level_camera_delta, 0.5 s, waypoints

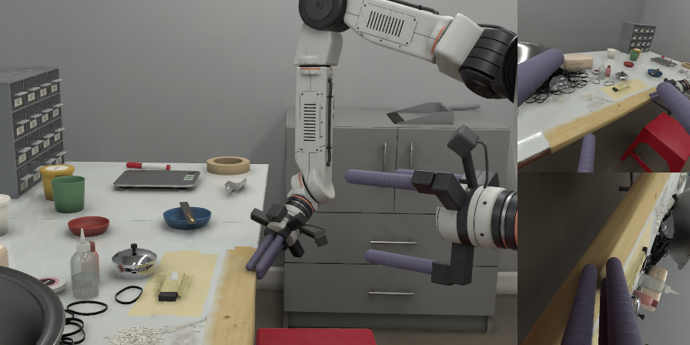R -1 538 1388, -50 53 -69, 44 -53 -73, 14. L 147 247 860, -77 7 64, 58 -34 74, 116. Camera 544, 0 24 97, 100 0 0

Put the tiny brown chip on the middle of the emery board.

R502501501500500508496 L500500501500500500500
